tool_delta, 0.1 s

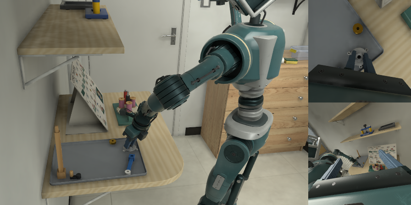R 286 157 1608, -76 7 -65, -64 12 76, 110. L -74 704 1068, -34 91 25, 60 0 80, 22. Base. Camera 729, 2 43 90, 100 -4 0

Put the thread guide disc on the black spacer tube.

R500500500 L504501492500500500478 B500500500
